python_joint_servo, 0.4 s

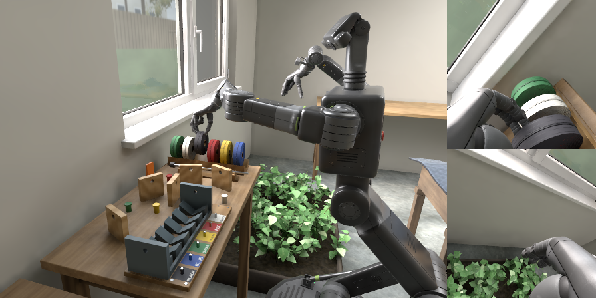R joints 117 97 -72 122 -99 100 -136, 332 -470 304, -1 0 -100, 91 -42 -1, 96, tips 15 -12 123, 21 106 124, 4 106 125, -13 107 122, -28 104 102. L joints 98 -10 -90 50 53 -86 67, 629 -69 166, 0 18 -98, -99 -16 -3, 25, tips 15 -27 124, 24 -67 125, 6 -67 125, -10 -42 56, -22 -42 52. Torso joints 251. Base. Camera -42 1041 534, 42 -84 -33, -89 -45 1
right.servo_j([2.034, 1.692, -1.265, 2.137, -1.731, 1.748, -2.367])
right.gripper.move(0.096)
right.move_thumb(0.015, -0.012, 0.123)
right.move_index(0.021, 0.106, 0.124)
right.move_middle(0.004, 0.106, 0.125)
right.move_ring(-0.013, 0.107, 0.122)
right.move_little(-0.028, 0.104, 0.102)
left.servo_j([1.708, -0.171, -1.569, 0.868, 0.930, -1.498, 1.165])
left.gripper.move(0.025)
left.move_thumb(0.015, -0.027, 0.124)
left.move_index(0.024, -0.067, 0.125)
left.move_middle(0.006, -0.067, 0.125)
left.move_ring(-0.010, -0.042, 0.056)
left.move_little(-0.022, -0.042, 0.052)
torso.move(0.251)
base.move(0.000, 0.000, 0.000)

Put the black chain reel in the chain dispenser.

right.servo_j([2.031, 1.693, -1.269, 2.141, -1.733, 1.744, -2.364])
left.servo_j([1.810, 0.103, -1.501, 1.242, 1.010, -1.560, 1.076])
left.gripper.move(0.011)
left.move_thumb(0.016, -0.039, 0.121)
left.move_index(0.023, -0.060, 0.124)
left.move_middle(0.006, -0.062, 0.123)
left.move_ring(-0.010, -0.044, 0.055)
left.move_little(-0.021, -0.042, 0.051)
torso.move(0.253)
